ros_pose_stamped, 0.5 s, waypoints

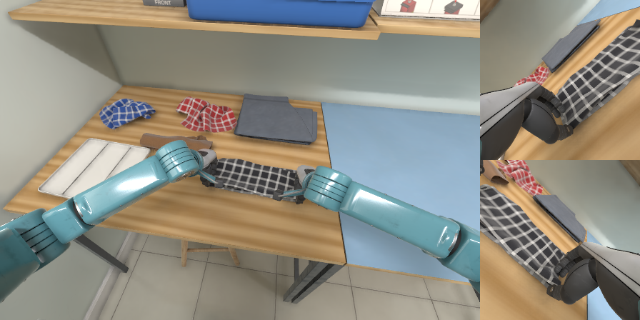R 510 -103 805, 2 0 -100, 100 -4 2, 28, tips 15 26 124, 21 68 125, 5 69 125. L 527 162 807, 2 1 -100, -100 5 -2, 28, tips 15 -26 124, 21 -69 125, 4 -69 125. Base. Head 9 49. Camera 156 12 1331, 65 10 -75, 15 -99 0
right_pose: {position: {x: 0.5104, y: -0.1034, z: 0.8053}, orientation: {x: 0.723, y: 0.691, z: 0.008, w: 0.007}}
right_gripper: {position: 0.0282}
right_thumb: {thumb_x: 0.0153, thumb_y: 0.0256, thumb_z: 0.1240}
right_index: {index_x: 0.0212, index_y: 0.0685, index_z: 0.1252}
right_middle: {middle_x: 0.0045, middle_y: 0.0690, middle_z: 0.1251}
left_pose: {position: {x: 0.5274, y: 0.1616, z: 0.8073}, orientation: {x: -0.691, y: 0.723, z: -0.005, w: 0.009}}
left_gripper: {position: 0.0277}
left_thumb: {thumb_x: 0.0150, thumb_y: -0.0258, thumb_z: 0.1242}
left_index: {index_x: 0.0210, index_y: -0.0686, index_z: 0.1251}
left_middle: {middle_x: 0.0039, middle_y: -0.0685, middle_z: 0.1253}
base: {forward: 0.0000, left: 0.0000, turn_left: 0.000}
head: {pan: 0.151, tilt: 0.851}

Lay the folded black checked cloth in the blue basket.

right_pose: {position: {x: 0.5108, y: -0.1032, z: 0.8161}, orientation: {x: 0.723, y: 0.691, z: 0.008, w: 0.007}}
right_gripper: {position: 0.0306}
right_thumb: {thumb_x: 0.0154, thumb_y: 0.0236, thumb_z: 0.1240}
right_index: {index_x: 0.0212, index_y: 0.0695, index_z: 0.1252}
right_middle: {middle_x: 0.0045, middle_y: 0.0698, middle_z: 0.1251}
left_pose: {position: {x: 0.5284, y: 0.1617, z: 0.8176}, orientation: {x: -0.691, y: 0.723, z: -0.011, w: 0.010}}
left_gripper: {position: 0.0308}
left_thumb: {thumb_x: 0.0150, thumb_y: -0.0241, thumb_z: 0.1243}
left_index: {index_x: 0.0209, index_y: -0.0695, index_z: 0.1252}
left_middle: {middle_x: 0.0040, middle_y: -0.0692, middle_z: 0.1253}
base: {forward: 0.0000, left: -0.0001, turn_left: 0.000}
